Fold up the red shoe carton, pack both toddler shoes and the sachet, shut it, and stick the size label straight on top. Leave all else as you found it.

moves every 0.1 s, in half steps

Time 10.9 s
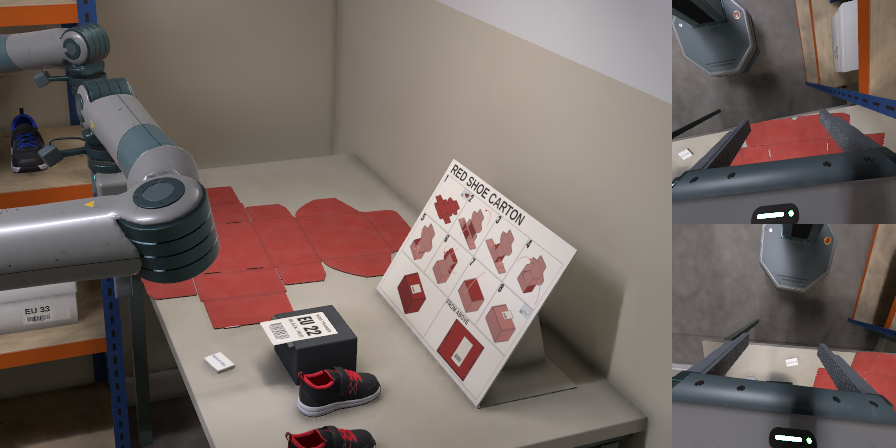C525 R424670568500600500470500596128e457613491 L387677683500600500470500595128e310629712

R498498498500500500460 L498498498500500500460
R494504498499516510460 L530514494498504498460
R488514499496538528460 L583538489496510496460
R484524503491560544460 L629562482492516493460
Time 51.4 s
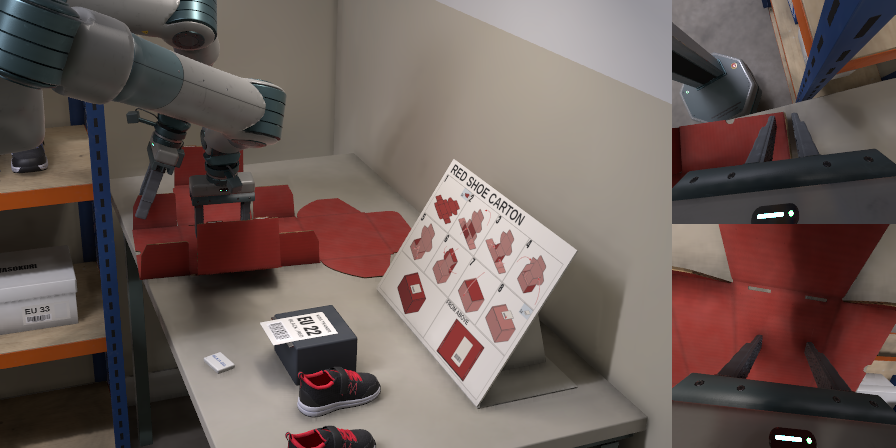C525 R447725701497599511403500474080e470621621 L397716728464593490474500597027e436594676

L500500500500500500497
L500500500500500500497
L500500500500500500497
L498498500500500500497
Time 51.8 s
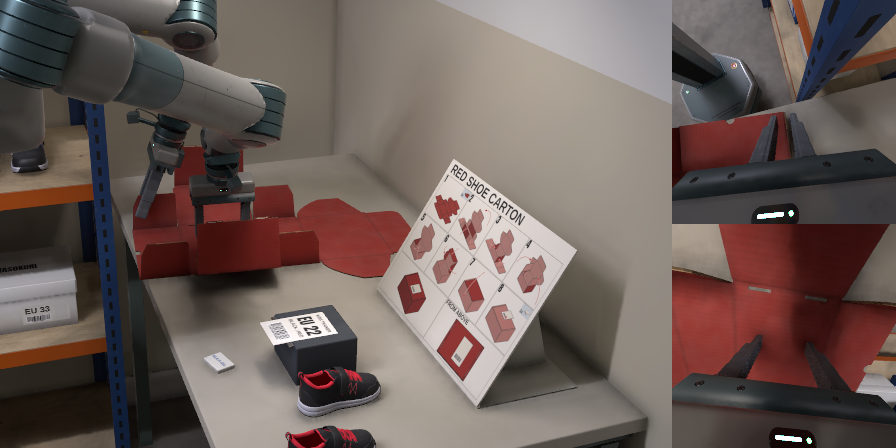C525 R447725701497599511403500474080e470621621 L397716728464593490474500597021e436594676

L498498500500500500497
L498498500500500500497
L500500500500500500497
L500500500500500500497
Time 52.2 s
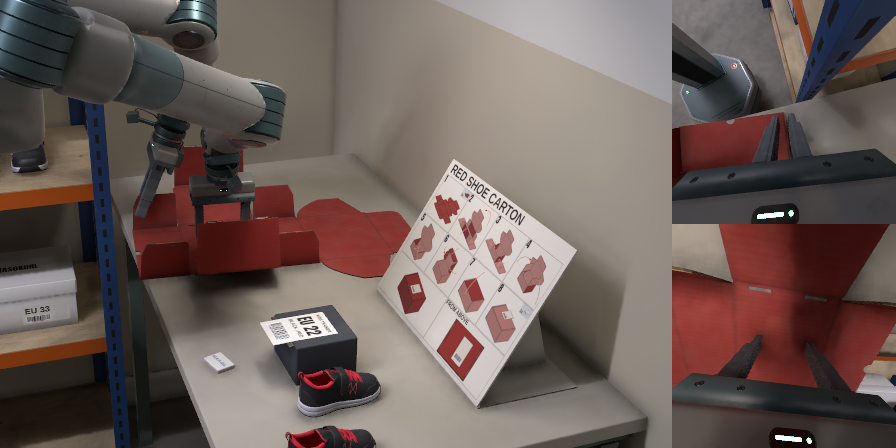C525 R447725701497599511403500474080e470621621 L397716728464593490474500597015e436594676

L500500500500500500497
L500500500500500500497
L500500500500500500497e497498510
L500500500500500500497e497498510
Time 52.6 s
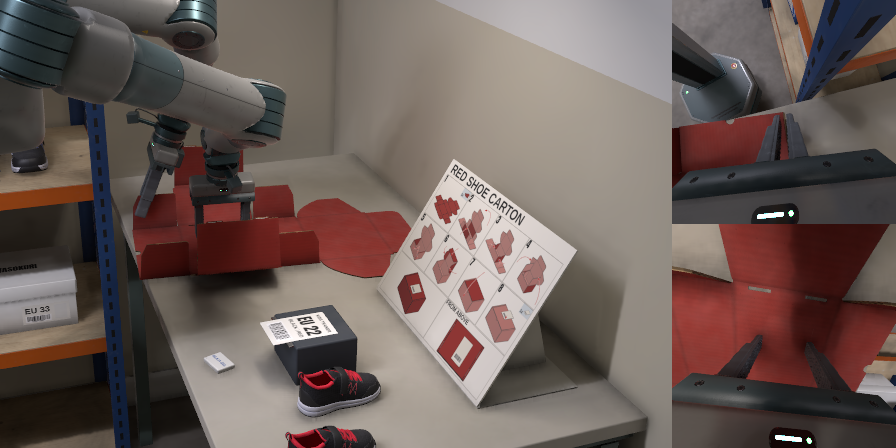C525 R447725701497599511403500474080e470621621 L397716728464593490474500597009e436594676

L500498500500500500497e497500510
Le500502500
L500498498500500500497
hold
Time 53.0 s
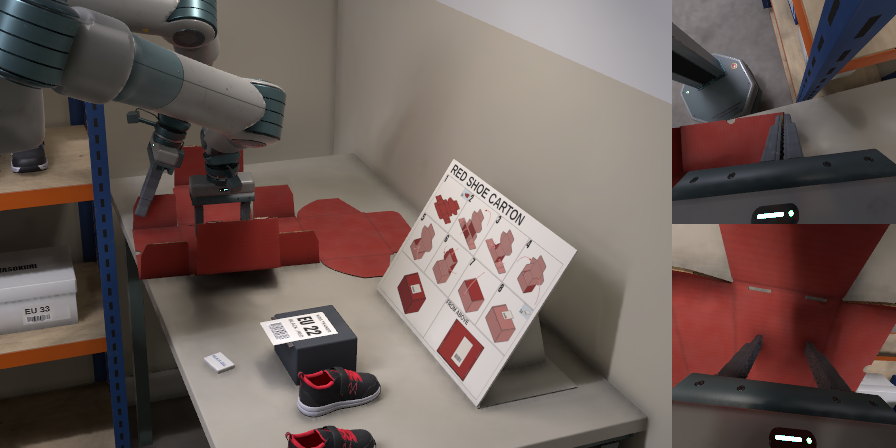C525 R447725701497599511403500474080e470620621 L397716728464593490474500597002e436593676

hold
L510488505
L527466510
L549448515500500498506
L567440518500500494506
